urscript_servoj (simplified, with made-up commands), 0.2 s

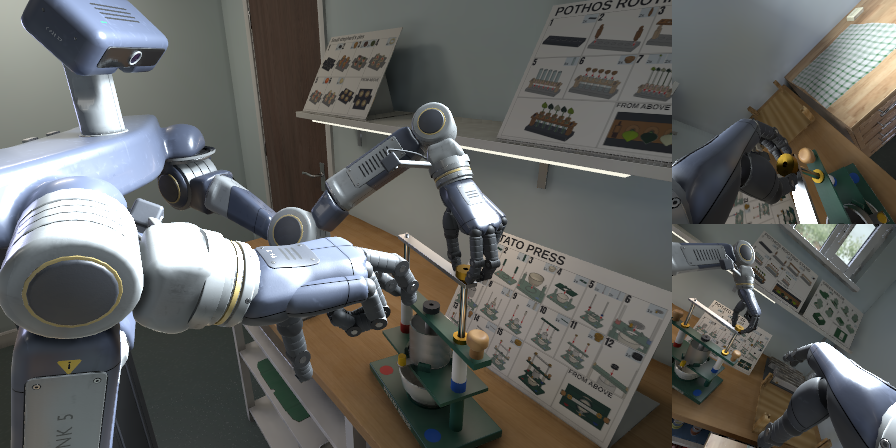R joints 80 62 -21 112 94 -100 -5, 380 -349 440, 36 24 -90, 84 34 43, 96, tips 15 -12 123, 24 105 124, 7 106 126, -10 40 66, -21 39 60. L joints -35 80 30 51 -3 -103 -49, 581 -95 352, 0 1 -100, -34 94 1, 25, tips 15 -29 124, 24 -69 125, 6 -68 125, -10 -41 58, -21 -40 52. Torso joints 709. Base. Camera 358 -678 675, 4 93 -37, 100 -6 -6
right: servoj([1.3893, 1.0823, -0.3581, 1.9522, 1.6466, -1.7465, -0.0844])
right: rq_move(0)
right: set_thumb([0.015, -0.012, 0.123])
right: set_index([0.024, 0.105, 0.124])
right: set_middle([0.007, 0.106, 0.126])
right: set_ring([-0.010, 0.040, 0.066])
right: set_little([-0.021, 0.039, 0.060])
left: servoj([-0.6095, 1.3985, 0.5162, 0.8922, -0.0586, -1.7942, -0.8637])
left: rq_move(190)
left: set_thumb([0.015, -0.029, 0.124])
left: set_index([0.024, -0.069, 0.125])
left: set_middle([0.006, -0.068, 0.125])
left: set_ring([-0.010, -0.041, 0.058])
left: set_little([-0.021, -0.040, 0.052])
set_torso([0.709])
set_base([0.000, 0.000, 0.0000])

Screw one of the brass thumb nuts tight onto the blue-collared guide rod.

right: servoj([1.3926, 1.0797, -0.3561, 1.9518, 1.6494, -1.7490, -0.0879])
right: set_middle([0.007, 0.107, 0.126])
right: set_ring([-0.010, 0.040, 0.065])
right: set_little([-0.021, 0.039, 0.059])
left: servoj([-0.5998, 1.4158, 0.5402, 0.8526, -0.0434, -1.8053, -0.9372])
left: rq_move(229)
left: set_thumb([0.015, -0.031, 0.124])
left: set_index([0.024, -0.068, 0.125])
left: set_middle([0.006, -0.067, 0.125])
left: set_ring([-0.010, -0.041, 0.059])
left: set_little([-0.021, -0.039, 0.053])
set_base([0.000, 0.000, -0.0004])
